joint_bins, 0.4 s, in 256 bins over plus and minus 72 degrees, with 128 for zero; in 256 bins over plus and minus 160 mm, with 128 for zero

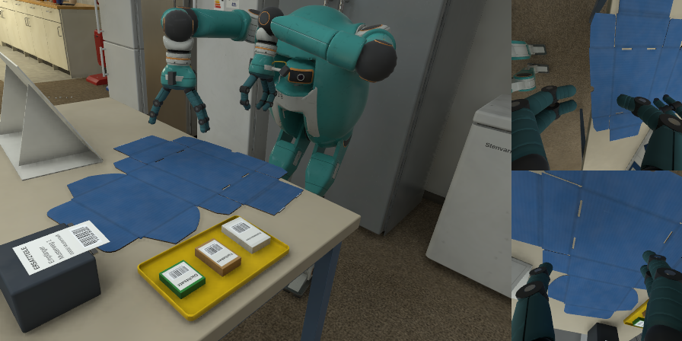R joints 111 35 -72 61 -90 88 118, 629 -46 122, 8 5 -100, -39 92 2, 126, tips 0 -75 146, 12 74 147, -12 74 147. L joints 102 48 -59 119 -98 102 91, 440 60 146, 21 1 -98, 98 0 21, 54, tips 0 36 134, 12 -35 134, -12 -35 134. Torso joints 416. Base. Camera 1242 632 443, -74 -51 -45, -59 80 7

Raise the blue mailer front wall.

120 120 124 115 123 117 121 255 128 128 128 128 128 128 128 128 128 128 128 128 128 128 128 128 109 128 128 128 128 128 128 128 128 128 128 128 128 128
